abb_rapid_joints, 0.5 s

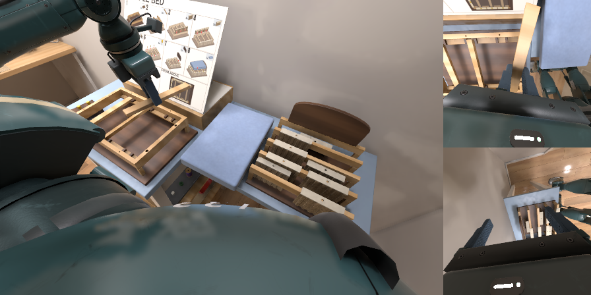R joints 134 26 -130 58 131 -97 -69, 548 -258 350, 0 0 -100, -100 0 0, 110. L joints 82 95 -66 127 98 -95 17, 328 387 195, 14 -4 -99, -27 -96 0, 21. Torso joints 366. Base. Head 31 52. Camera 94 39 467, 53 32 -78, 52 -85 0
T_ROB_R: MoveAbsJ [133.5,25.6,-130.3,58.3,131.1,-97.0,-69.2], vmax, fine, tool0;
T_ROB_R: g_MoveTo 110.0;
T_ROB_L: MoveAbsJ [82.3,94.6,-65.6,126.8,98.0,-94.9,17.1], vmax, fine, tool0;
T_ROB_L: g_MoveTo 20.8;
Set_torso [365.8];
Set_base [0.0,0.0,0.0];
Set_head [31.4,51.6];

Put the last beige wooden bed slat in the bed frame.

T_ROB_R: MoveAbsJ [133.4,25.8,-130.4,58.6,131.0,-96.6,-69.0], vmax, fine, tool0;
T_ROB_L: MoveAbsJ [79.2,108.5,-81.6,131.6,87.8,-79.3,22.5], vmax, fine, tool0;
T_ROB_L: g_MoveTo 0.0;
Set_torso [368.0];
Set_base [-0.1,0.1,0.0];
